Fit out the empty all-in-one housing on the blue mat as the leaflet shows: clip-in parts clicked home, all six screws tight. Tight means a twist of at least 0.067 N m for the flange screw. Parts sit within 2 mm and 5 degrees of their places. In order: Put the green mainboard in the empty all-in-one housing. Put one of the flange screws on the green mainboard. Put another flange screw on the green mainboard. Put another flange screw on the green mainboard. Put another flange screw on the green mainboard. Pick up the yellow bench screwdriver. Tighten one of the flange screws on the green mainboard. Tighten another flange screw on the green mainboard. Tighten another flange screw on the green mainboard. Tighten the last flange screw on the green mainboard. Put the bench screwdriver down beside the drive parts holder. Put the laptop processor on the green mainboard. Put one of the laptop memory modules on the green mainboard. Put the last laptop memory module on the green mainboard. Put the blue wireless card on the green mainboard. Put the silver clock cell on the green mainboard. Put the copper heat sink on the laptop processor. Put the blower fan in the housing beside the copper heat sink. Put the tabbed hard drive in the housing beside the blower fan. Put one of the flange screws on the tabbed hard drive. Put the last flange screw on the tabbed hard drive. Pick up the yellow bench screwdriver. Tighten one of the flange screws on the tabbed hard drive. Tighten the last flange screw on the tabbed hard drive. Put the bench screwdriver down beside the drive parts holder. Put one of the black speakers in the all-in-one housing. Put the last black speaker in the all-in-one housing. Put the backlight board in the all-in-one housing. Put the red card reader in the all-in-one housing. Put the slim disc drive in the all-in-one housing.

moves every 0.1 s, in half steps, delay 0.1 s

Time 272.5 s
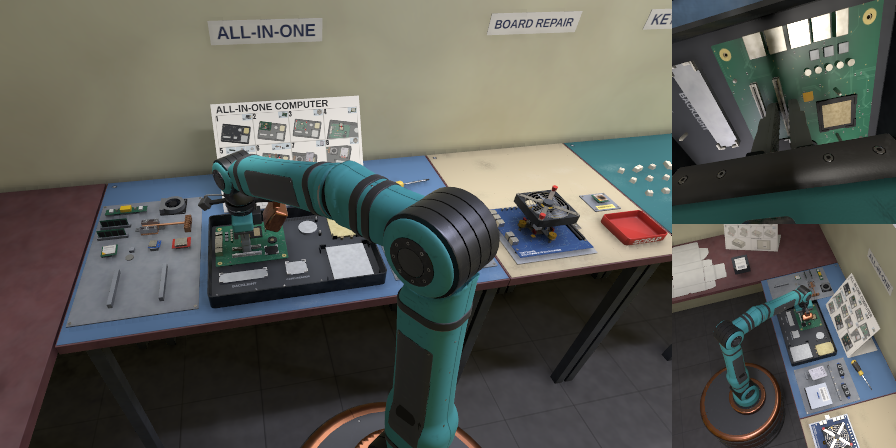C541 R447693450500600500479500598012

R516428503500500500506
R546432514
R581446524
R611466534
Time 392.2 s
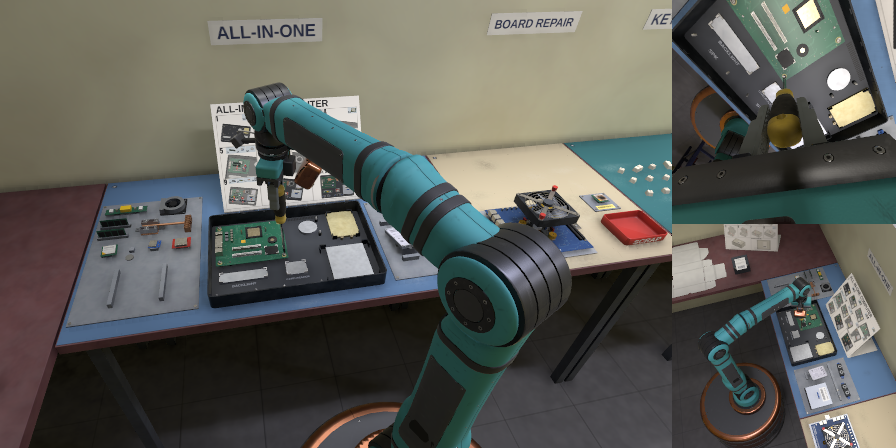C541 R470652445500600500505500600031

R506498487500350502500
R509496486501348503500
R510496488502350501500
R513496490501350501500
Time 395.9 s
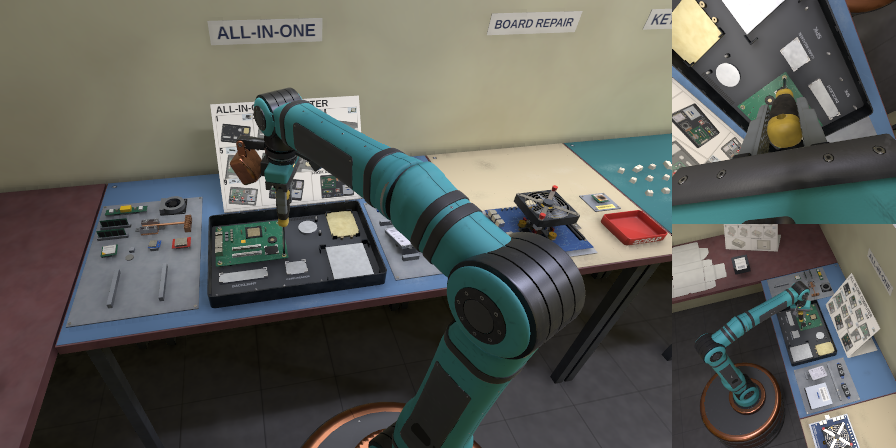C541 R474654444500600500473500404031

R491502491500646500500
R489502493500648500500
R490502494500648500500
R489502496500648500500
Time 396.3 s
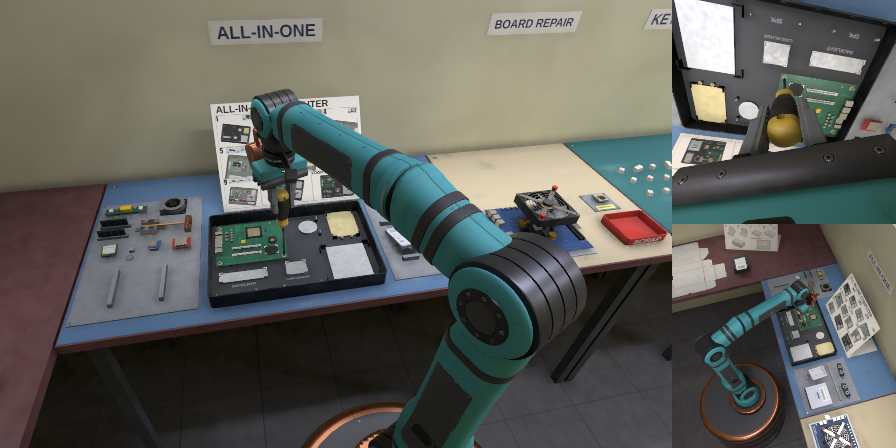C541 R473654443500600500412500452031

R489502501500648500500
R490502503500648500500
R490502505500650500500
R492502507502652499500
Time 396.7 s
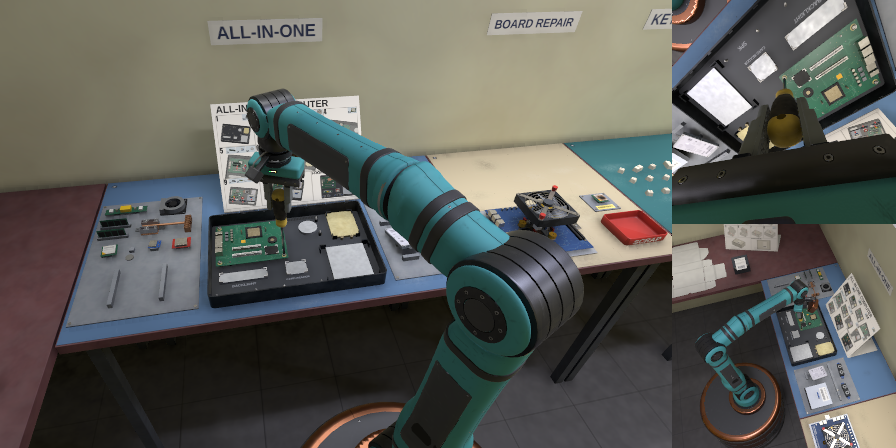C541 R471654443500600500404500529031

R493502508502654499500
R496502511502654499500
R499502512500654500500
R501502512500654500500
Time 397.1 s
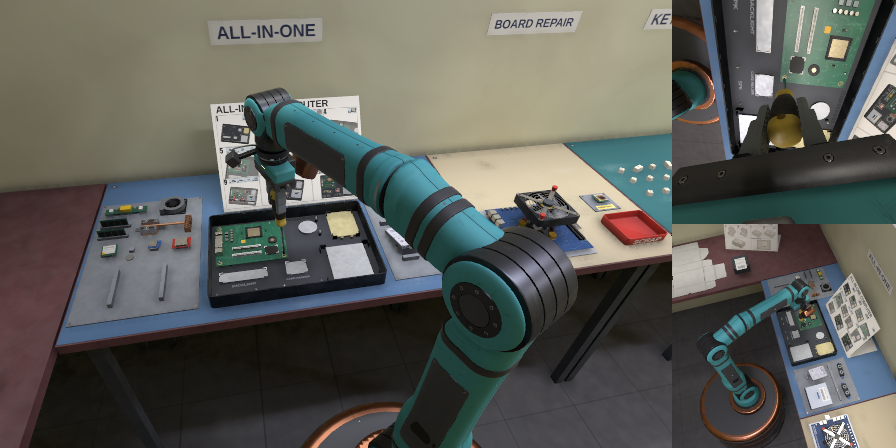C541 R470654444500600500456500590031

R505502512500656498500
R506498510500636498500
R505490505500590498500
R503484501499526498500
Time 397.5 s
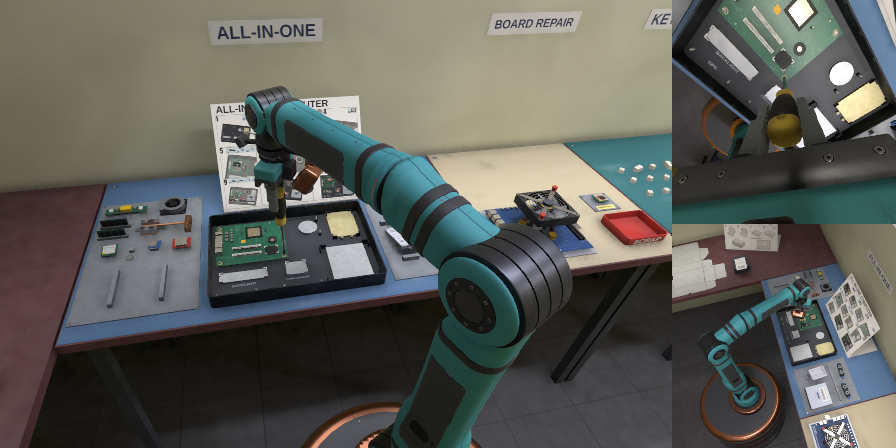C541 R470654446500600500536500593031

R500484496500454500500
R498490489500400500500
R498496487500368500500
R499498485500356500500
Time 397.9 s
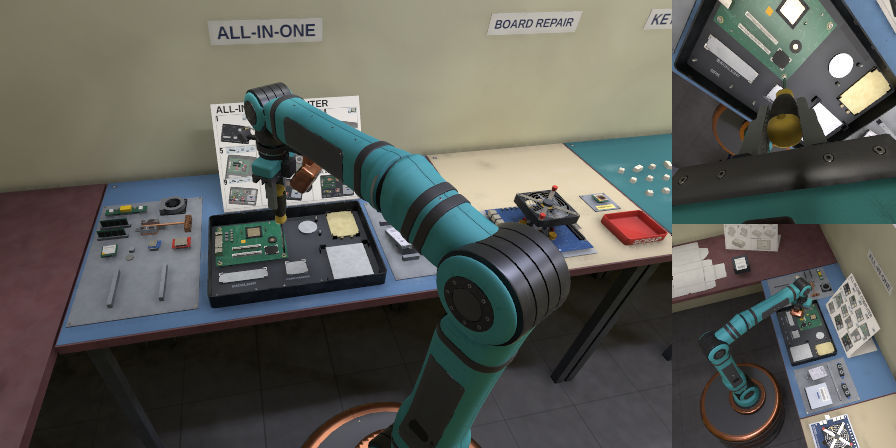C541 R470652446500600500531500595031

R502498486500352500500
R505498484500350502500
R508498486501348502500
R511496488501348503500
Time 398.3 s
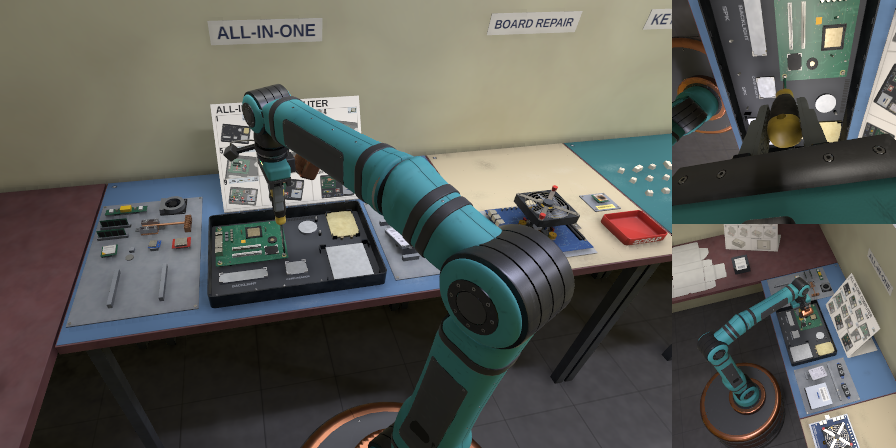C541 R470653444501600500454501589031

R512496492502350501500
R512496493500352500500
R513496495500354500500
R513498496500354500500
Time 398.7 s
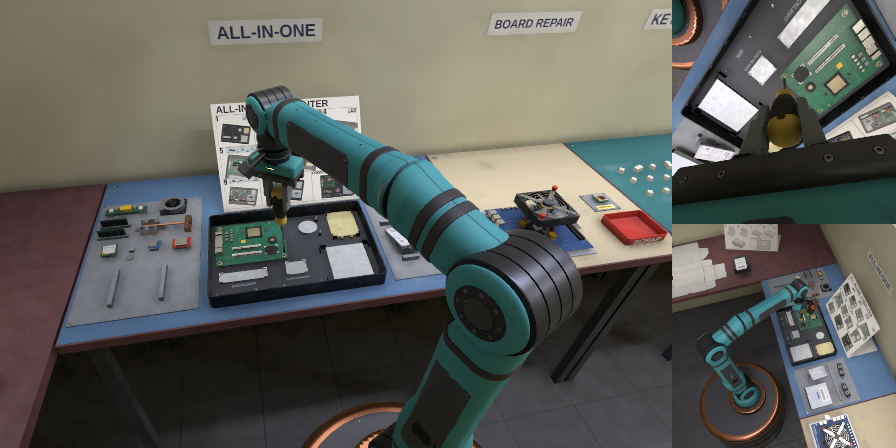C541 R471652443500600500404500527031

R514498499500354502500
R514498502500354502500
R511498504500356500500
R510496506500356500500
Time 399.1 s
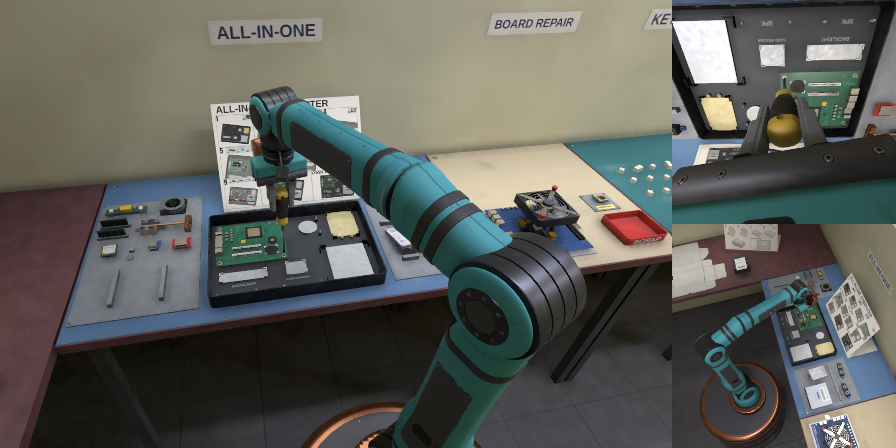C541 R473652443500600500413500450031

R509498508500356500500
R507496509500354500500
R505498511500354500500
R503496510500352500500
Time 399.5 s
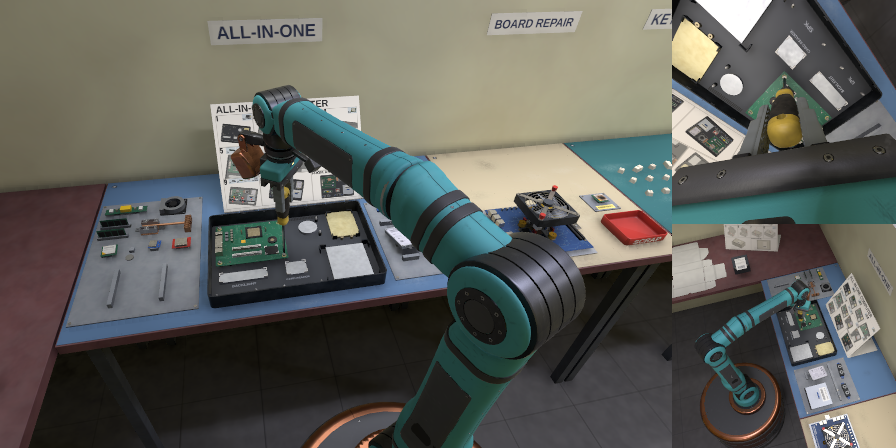C541 R474652444500600500474500403031

R501498510500352500500
R497496510500350500500
R495498509500350500500
R496502507500380500500
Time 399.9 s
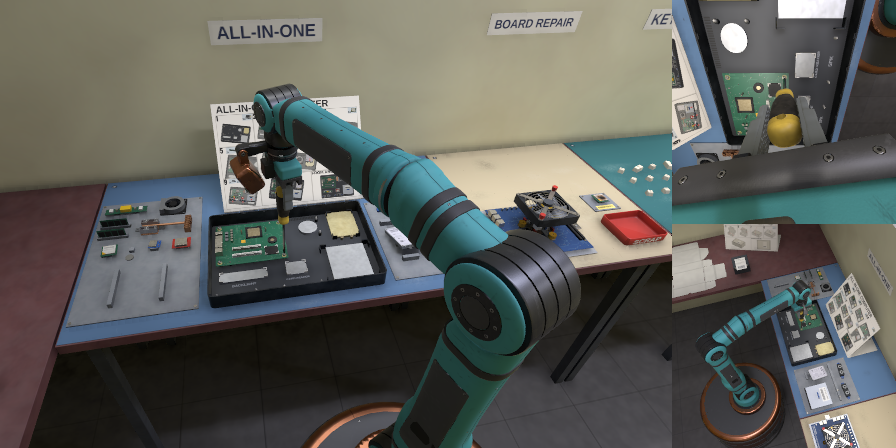C541 R474653446500600500552500414031

R497510503
R502510499500498500500
R506508494500566500500
R508502490499614498500
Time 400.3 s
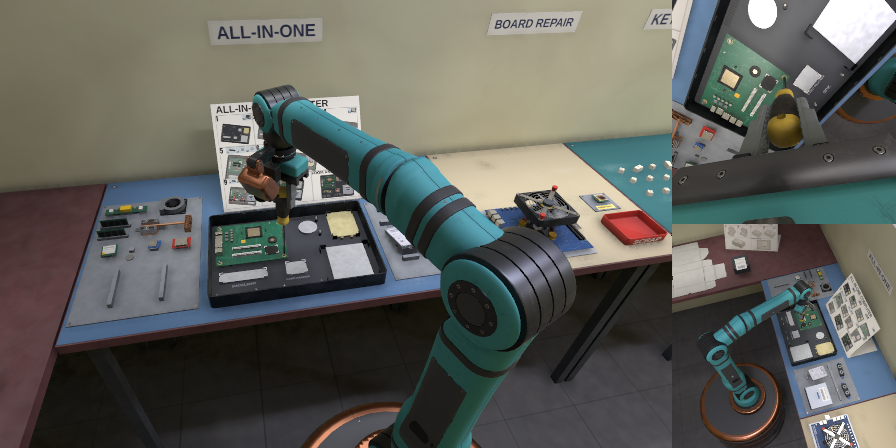C541 R474654447500600500586500448031

R508502487500636500500
R505502486500644500500
R503502485500646500500
R502502486500648500500
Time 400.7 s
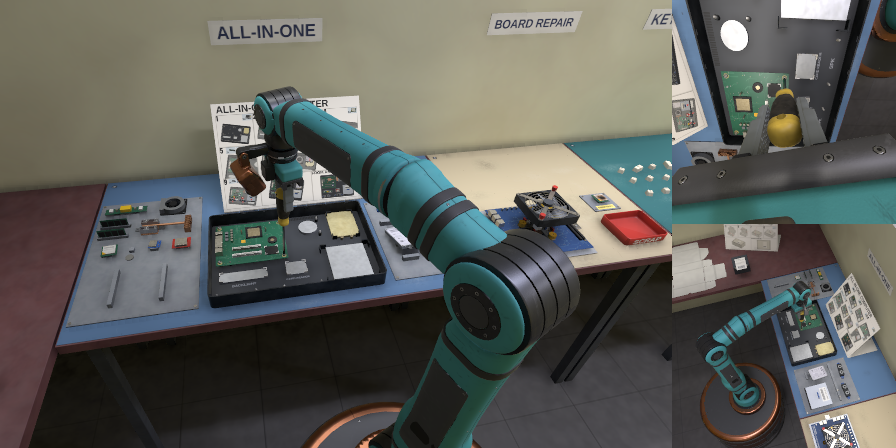C541 R474654446500600500537500407031

R499502486500648500500
R496502486500648500500
R493502487500648500500
R492502491500648500500
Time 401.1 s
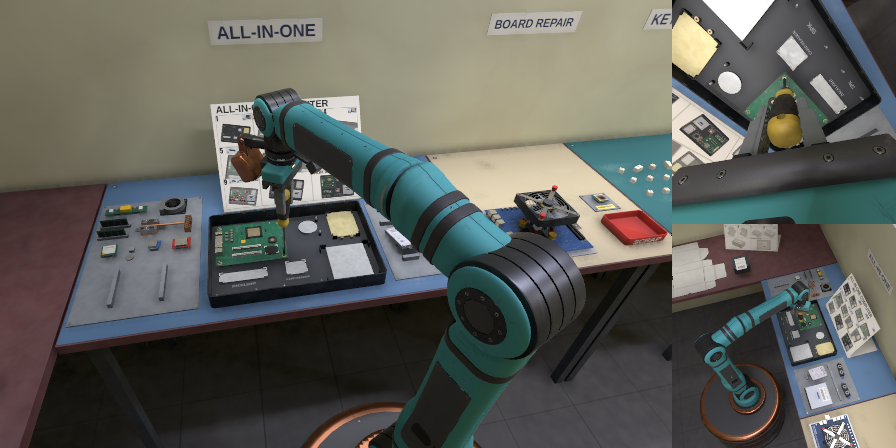C541 R474654444500600500460500408031

R490502492500648500500
R490502493500648500500
R489502495500648500500
R490502498500648500500
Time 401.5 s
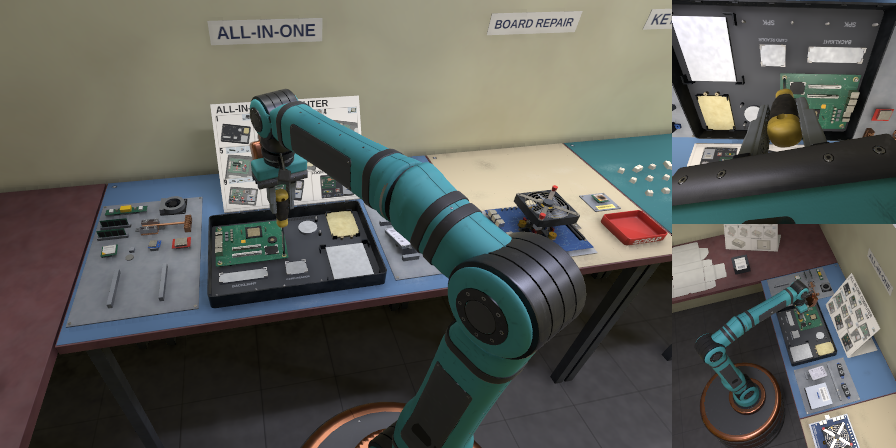C541 R473654442500600500407500464031

R489502502500650498500
R490502504500652498500
R491502506500652498500
R493502508502654499500
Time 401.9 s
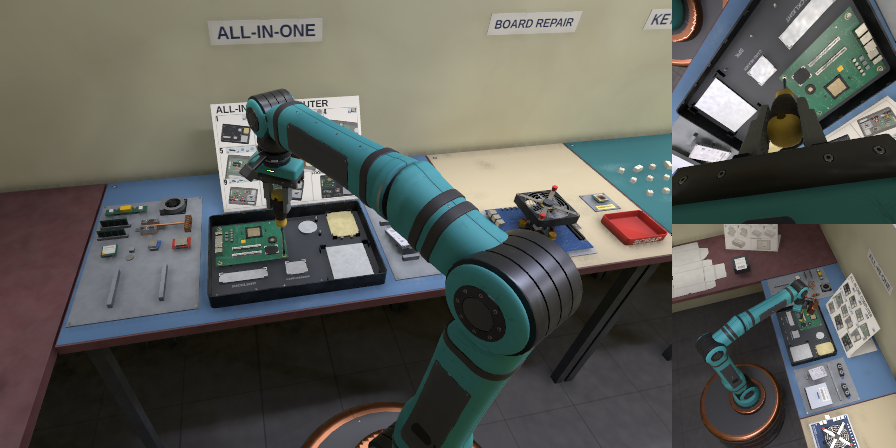C541 R471654443500600500410500543031

R496502511502654499500
R498502511501656498500
R500502512501656498500
R505502512501654498500
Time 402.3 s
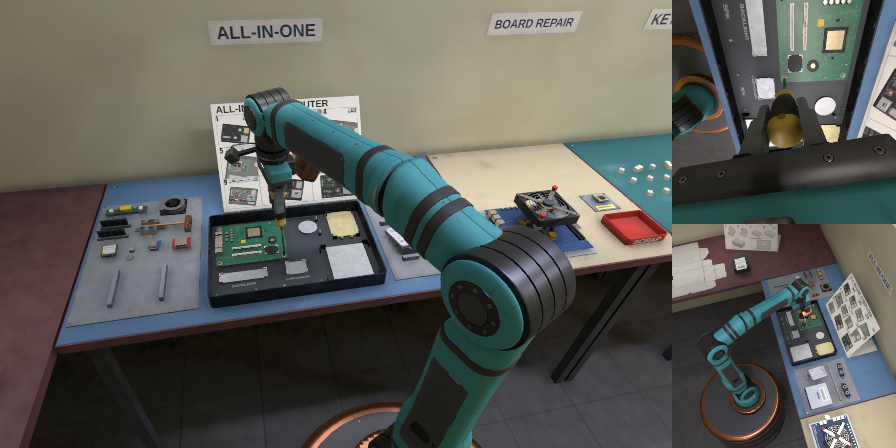C541 R470654444500600500470500595031

R507502511500646498500
R507502507500608498500
R505502503499564498500
hold
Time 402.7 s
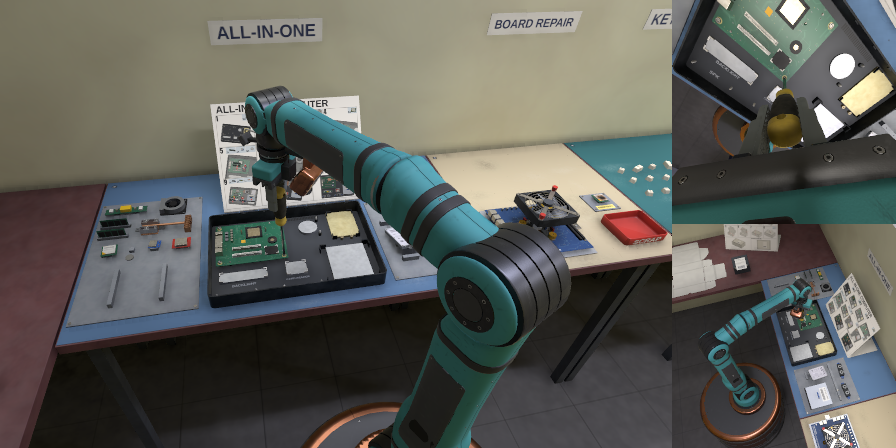C541 R470654446500600500546500589031

hold
hold
hold
R502492499500498500500
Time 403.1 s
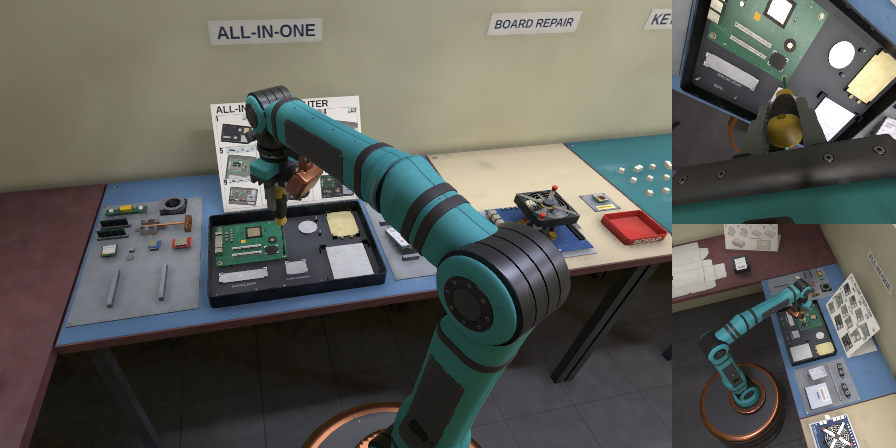C541 R470654447500600500556500583031

R501484497500486500500
R499484496500448500500
R498488489500404500500
R498496488500372500500
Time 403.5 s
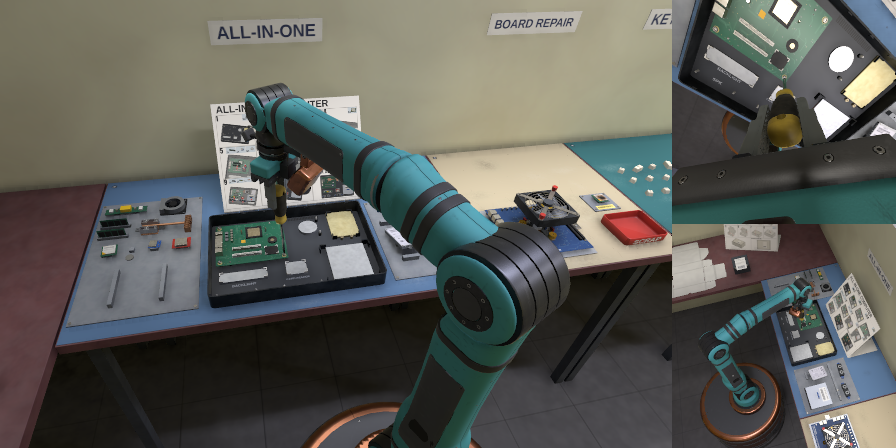C541 R470653446500600500544500590031

R499498486500356500500
R501498485502352500500
R504498484502350500500
R507496485502348502500
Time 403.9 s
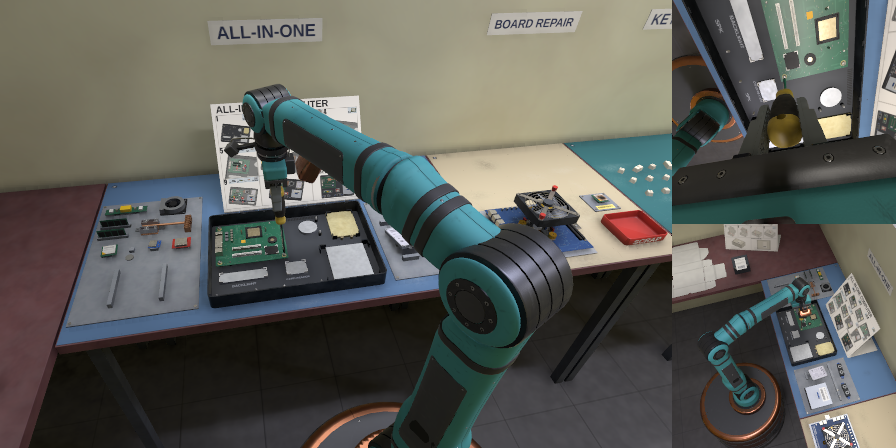C541 R469653444500600500469500595031

R510496487499348502500
R513496489499350502500
R513496491500352500500
R514496492501354502500
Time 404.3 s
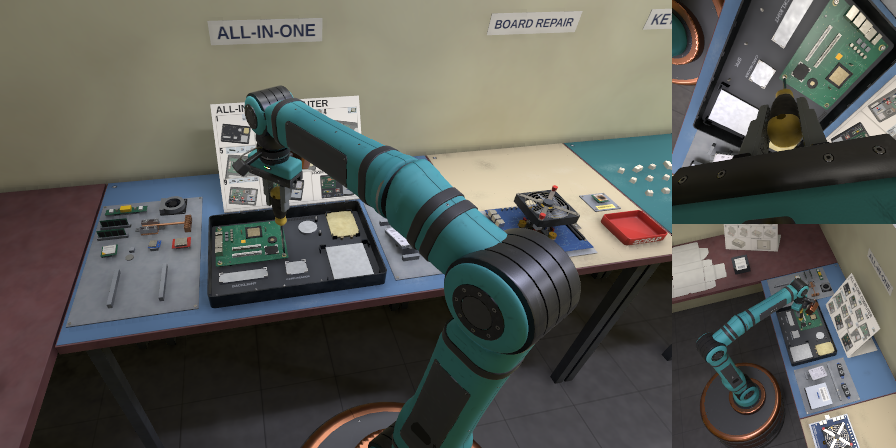C541 R471653443500600500409500542031

R513496495501354502500
R514498498500354500500
R514498503500354500500
R514498504500354500500
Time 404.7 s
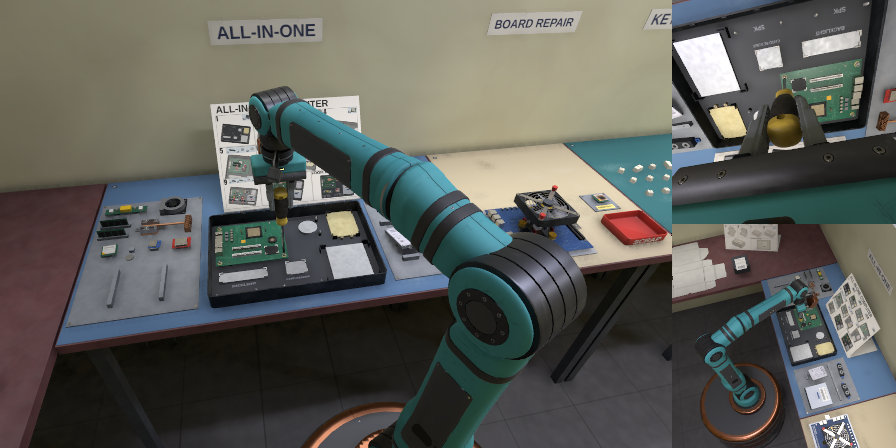C541 R473652442500600500406500465031

R513498506500356500500
R509498507500356500500
R508498509500356500500
R506498510498354501500
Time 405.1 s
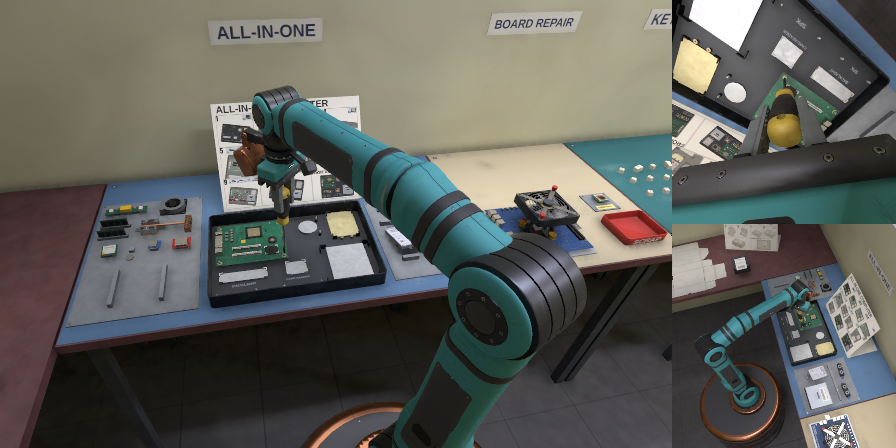C541 R474653443500600500459500409031

R504496511498354501500
R502496512500352500500
R497496510500350500500
R495496509500348500500
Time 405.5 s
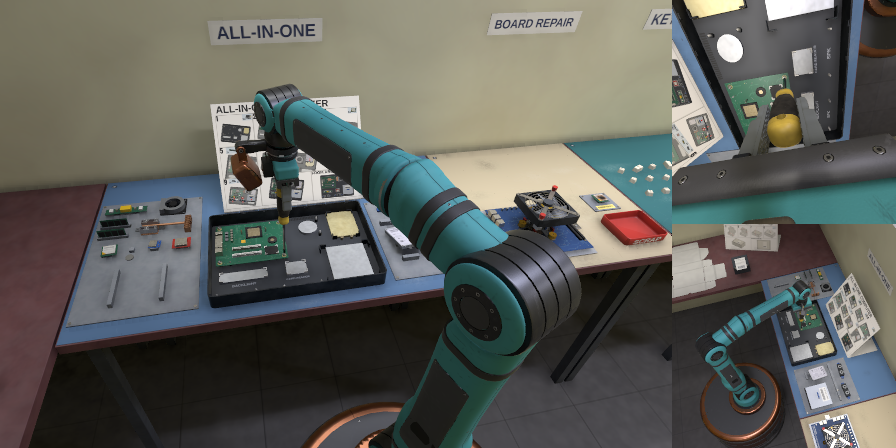C541 R475653446500600500537500407031

R494500508499368502500
R496508505499412502500
R500512500500476500500
R506510494500548500500
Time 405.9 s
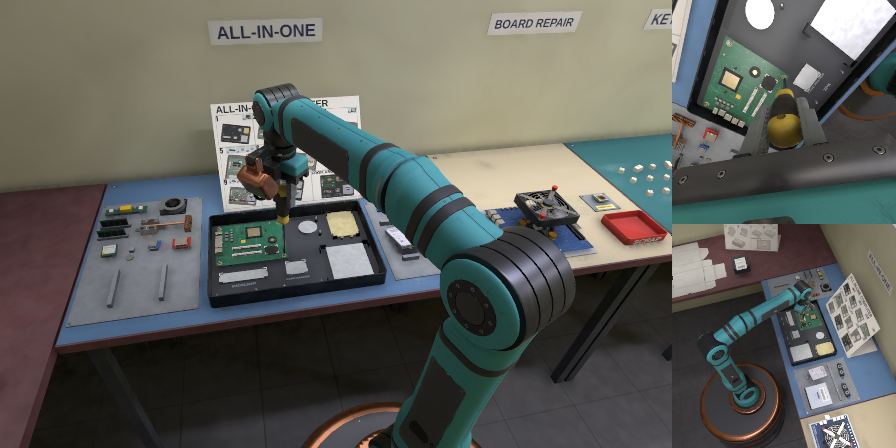C541 R474653447500600499586500449031

R508504490500600500500
R508500487499630498500
R506500486499642499500
R503500485498646499500
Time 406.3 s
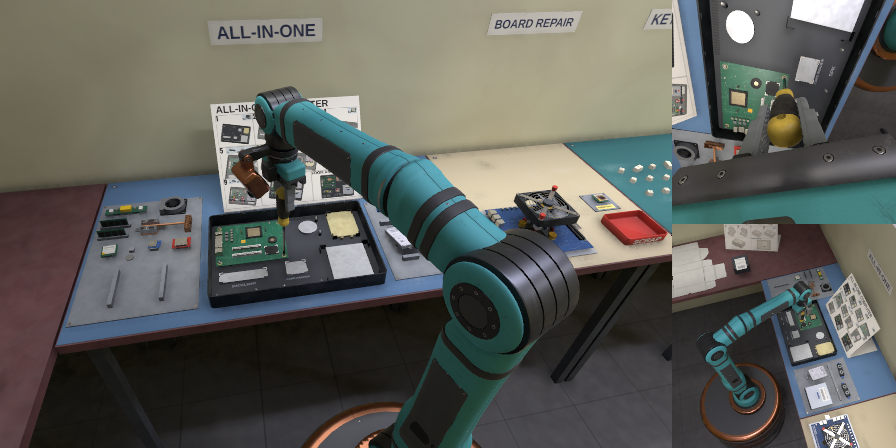C541 R474654446500600500551500414031

R503500484500648500500
R500500484500648500500
R497500486500646500500
R494500487500646498500
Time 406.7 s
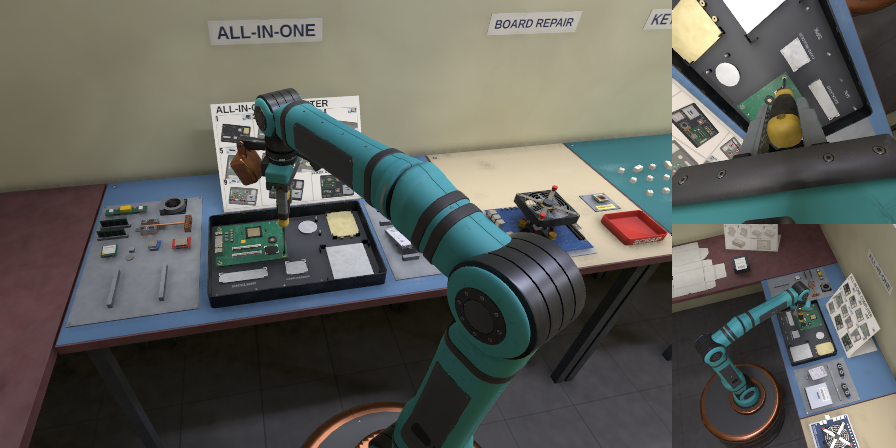C541 R475654444500600500474500403031

R491500488499646498500
R490500492500646500500
R490500493500646500500
R489500495500646500500
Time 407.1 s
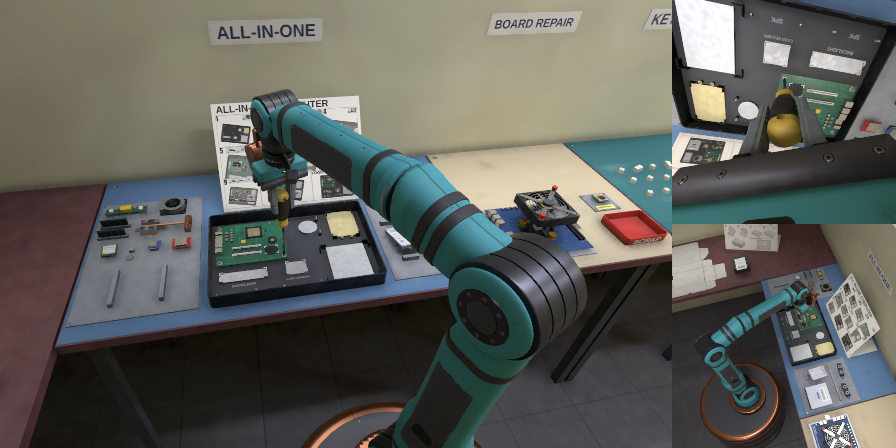C541 R473654442500600500413500451031

R487500499500646500500
R487500501500648500500
R490500504500650500500
R491500506500652500500
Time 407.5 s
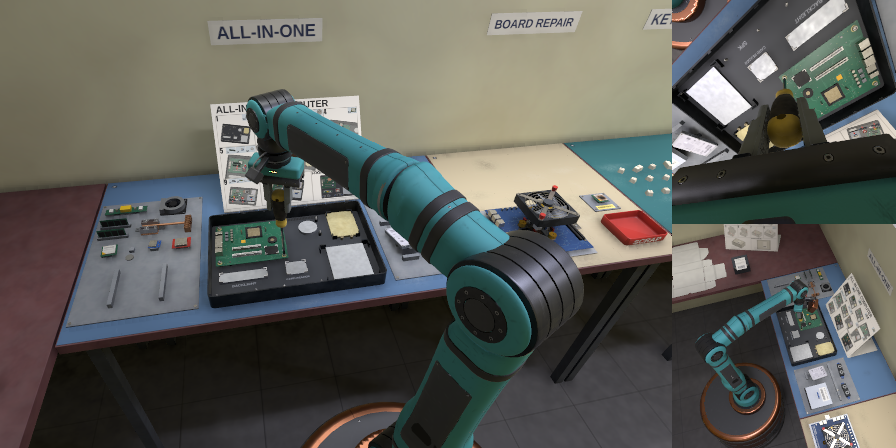C541 R471654442500600500404500528031

R492500507500652500500
R495500511500652500500
R497500511500652500500
R500500512501654498500
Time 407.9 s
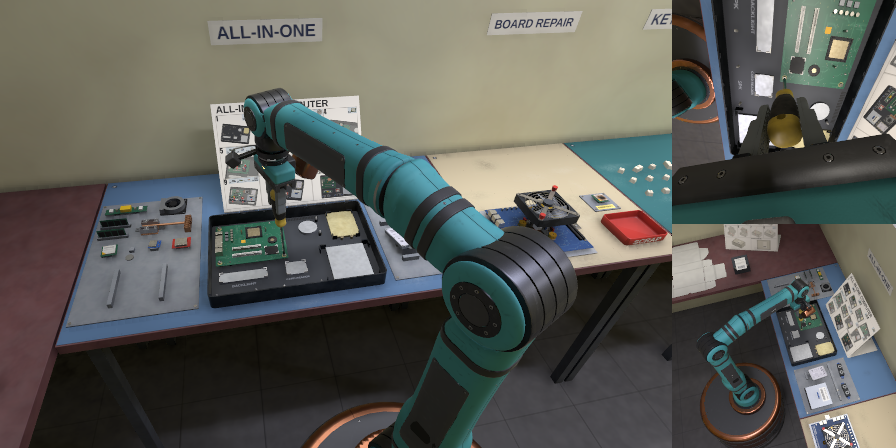C541 R470654444500600500456500590031

R502500511501654498500
R506500511500652498500
R507494510500618500500
R505486505500566500500
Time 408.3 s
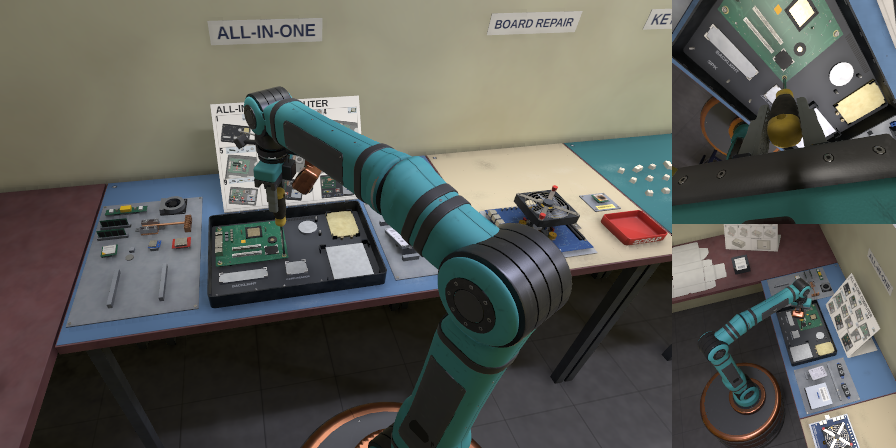C541 R470654446500600500536500593031

R502482499499494498500
R498486492500428500500
R497494488500382500500
R498498486500360500500
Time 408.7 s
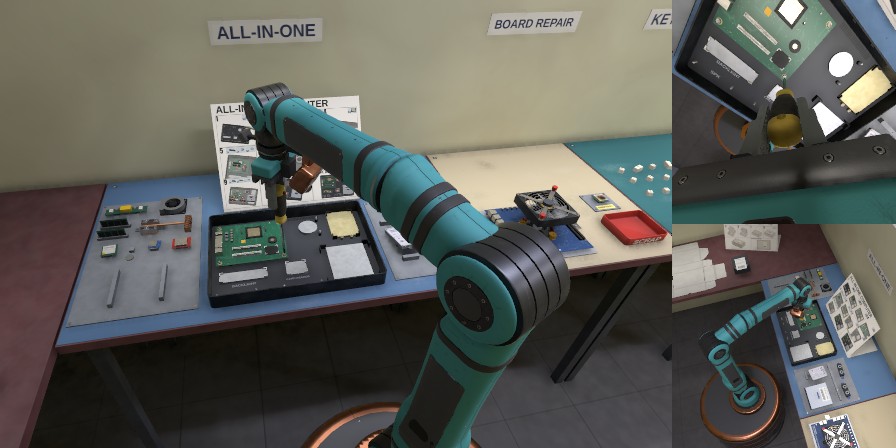C541 R470652446500600500533500594031

R500498485500352500500
R503498486500350502500
R506496487500350502500
R509496486501350503500
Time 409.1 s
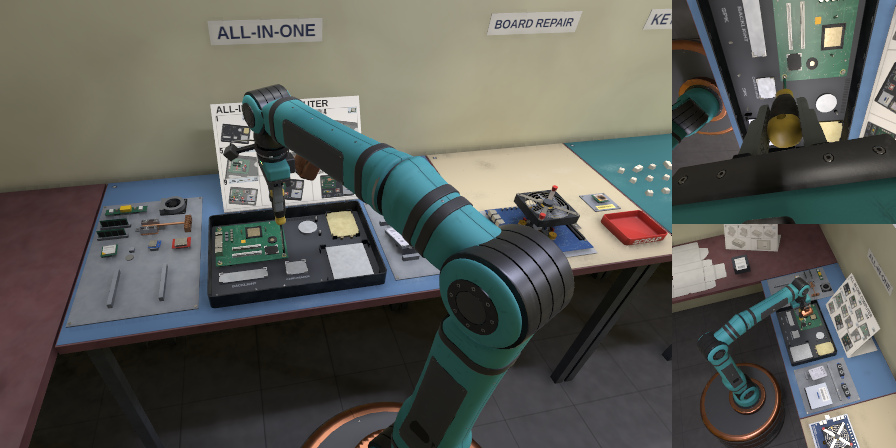C541 R470653444500600500455501590031

R510496488502350501500
R513496490501350501500
R514496493500352500500
R516498496500354500500
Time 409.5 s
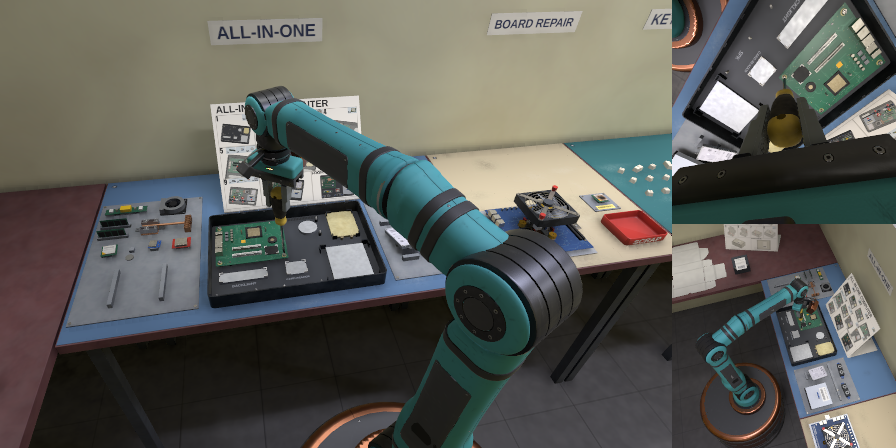C541 R471652442500600500404500529031

R514498497500354500500
R514498500500356500500
R514498503500356502500
R513498505499356502500
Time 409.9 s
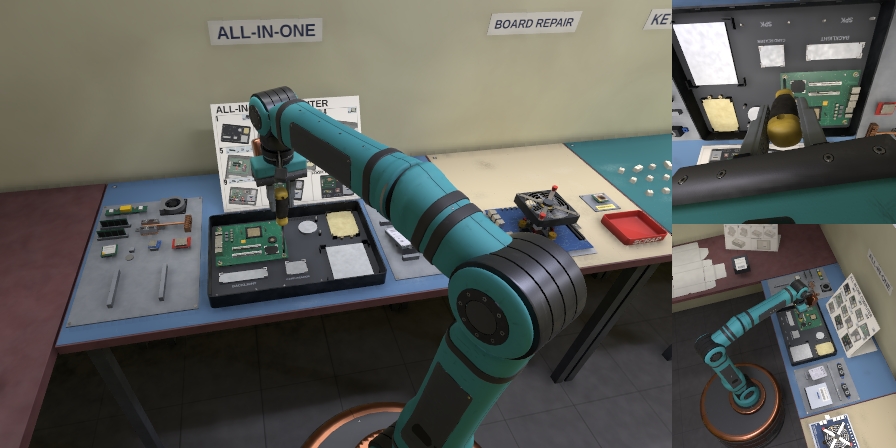C541 R473653442500600500412500452031

R510496507499354502500
R508496509500354500500
R507496510500354500500
R504498511500354500500
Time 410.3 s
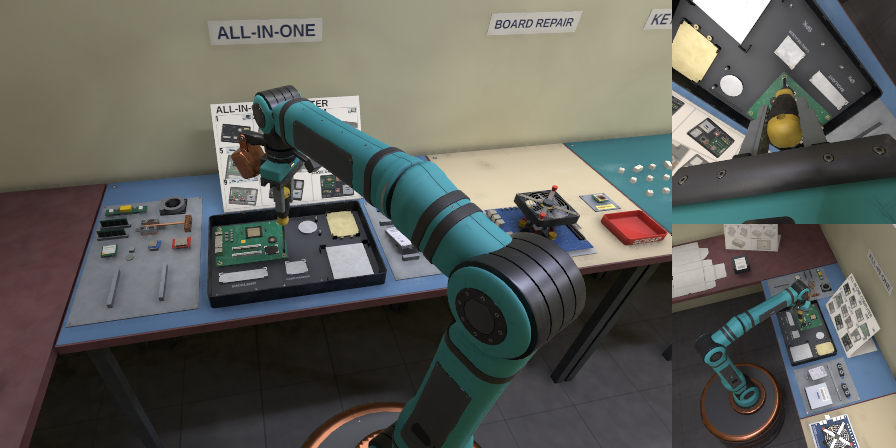C541 R474652444500600500472500404031

R502498512500352500500
R498498512500350500500
R496496509500348500500
R494496508500358500500
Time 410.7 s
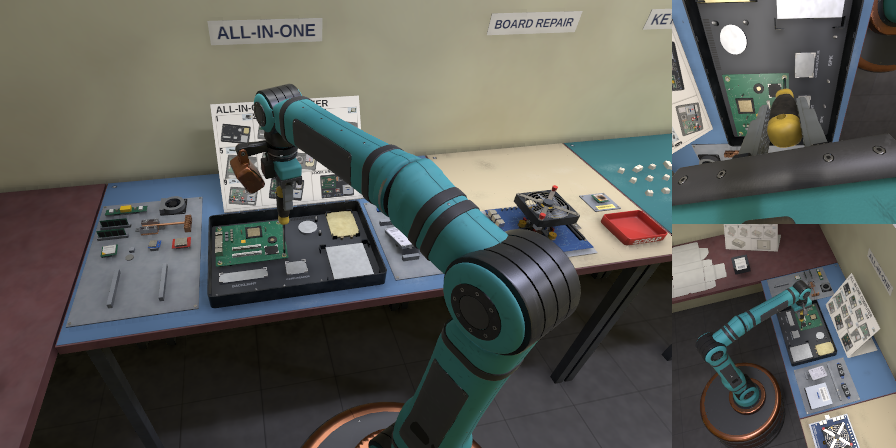C541 R474653446500600500550500413031

R496496505500398500500
hold
hold
hold
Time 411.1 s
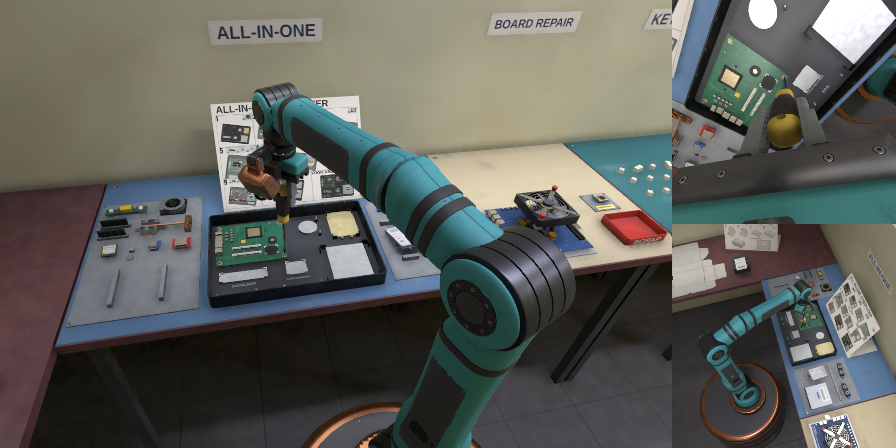C541 R474652447500600500587500451031

hold
R501498497500498500500
hold
hold
R502506499
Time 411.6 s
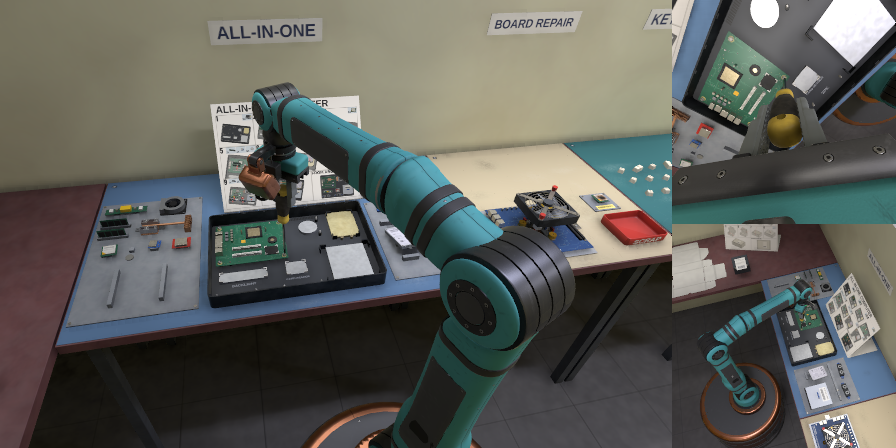C541 R474653447500600500588500453031

R502512499500508500500
R504512495500546500500
R507506492500590500500
R509502488500624500500
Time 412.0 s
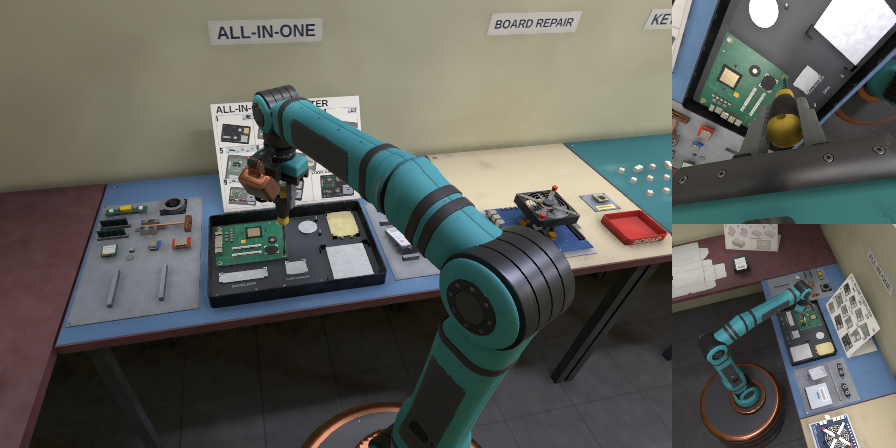C541 R474654447500600500585500448031

R509502485500640500500
R505502486500646500500
R502502485500648500500
R501502485500648500500
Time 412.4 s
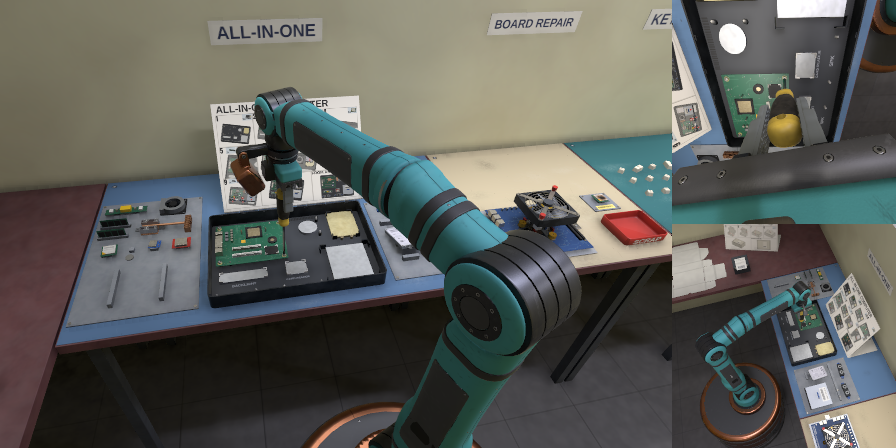C541 R475654445500600500532500405031

R498502486500648500500
R495502486500648500500
R492502488500648500500
R490502489500648500500
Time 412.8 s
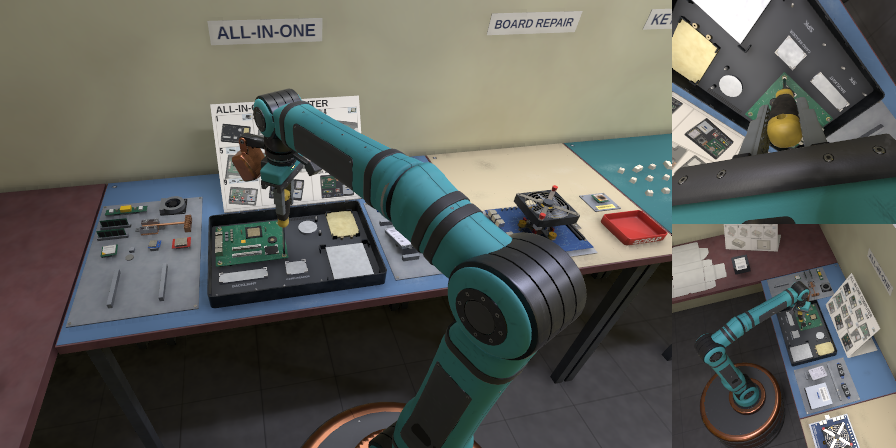C541 R474654443500600500455500411031

R489502493500648500500
R488502495500646500500
R488502498500646500500
R487502500500648500500
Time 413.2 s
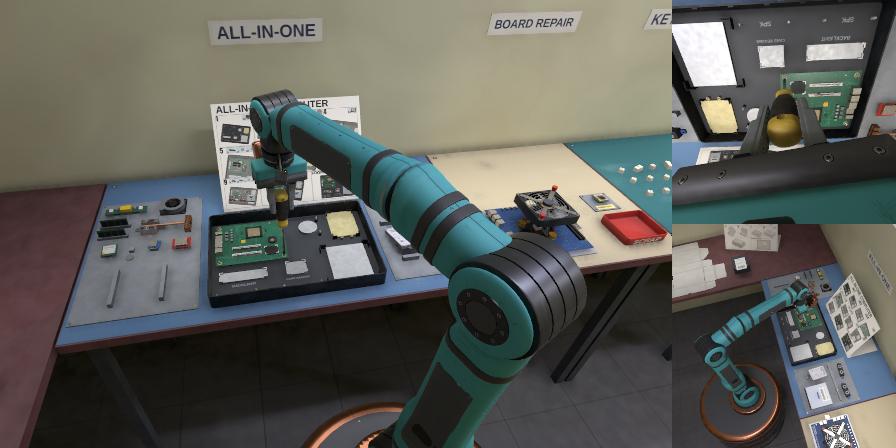C541 R473654442500600500405500470031

R490502503500650500500
R490502505500652500500
R492502507502652499500
R493502508502654499500
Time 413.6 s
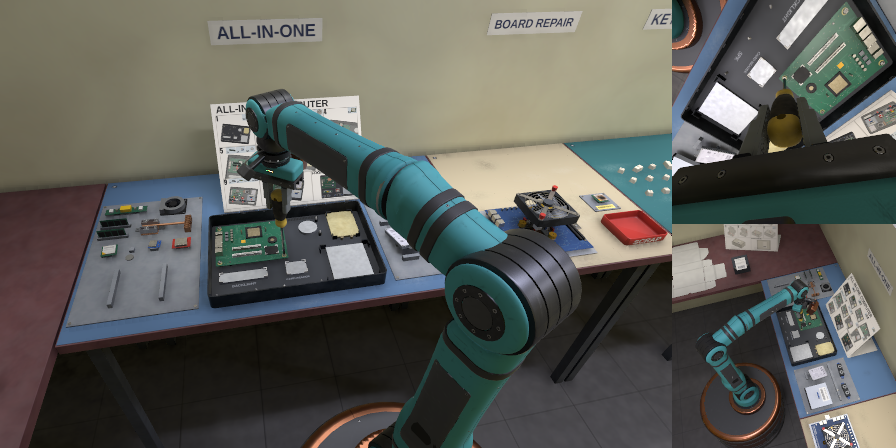C541 R471654443500600500412500548031

R496502511502654499500
R499502512500654500500
R503502512500654500500
R505502512500654498500
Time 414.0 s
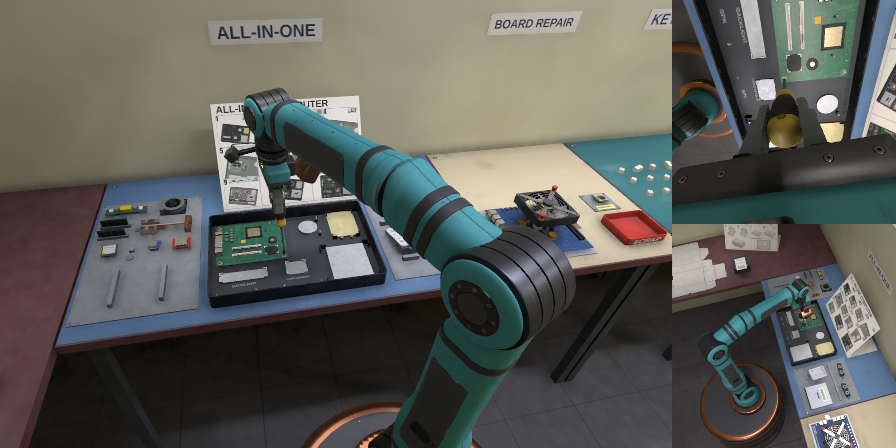C541 R469654445500600500476500597031

R506498510500636498500
R505490505500590498500
R503484501500528500500
R502484495500454500500
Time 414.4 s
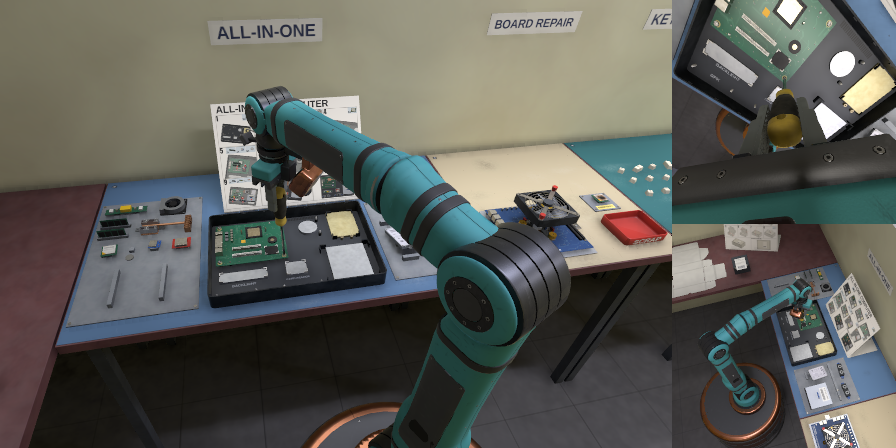C541 R470654446500600500548500588031

R498490489500400500500
R498496487500368500500
R499498485500354500500
R502498484500350500500
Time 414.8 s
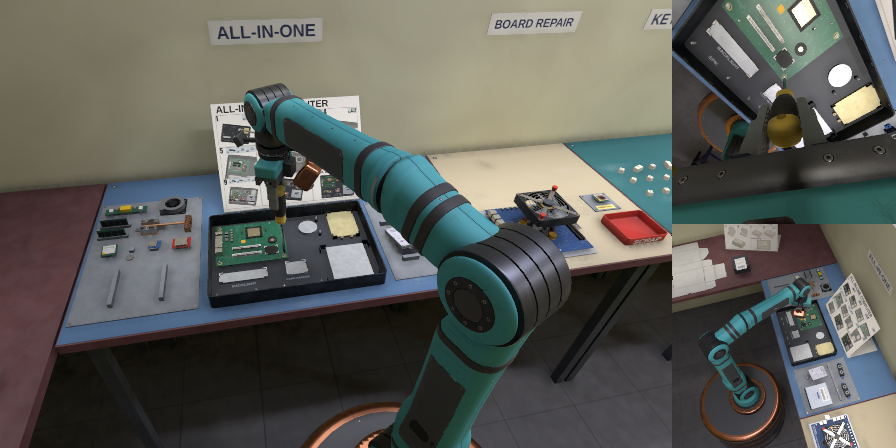C541 R470653446500600500513500599031

R505498484502350500500
R508496486501350502500
R511496488501350503500
R512496489500350500500
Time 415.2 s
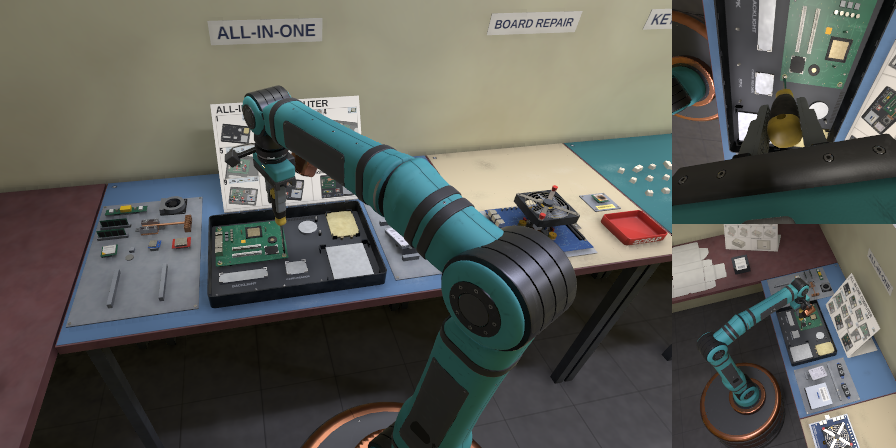C541 R470653443500600500437500577031

R512496493500352500500
R513498495500354500500
R514498498500354500500
R514498499500354502500
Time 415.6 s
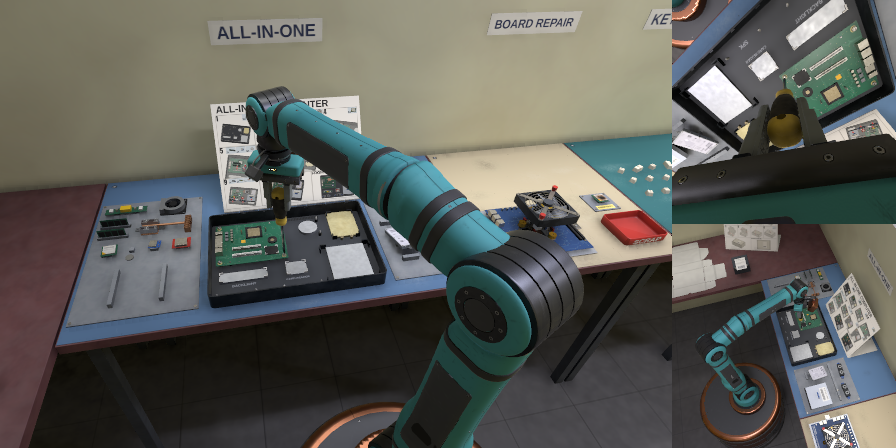C541 R472653442500600500400500508031

R514498502500354502500
R513496504499356502500
R512498507500356500500
R509496508500356500500
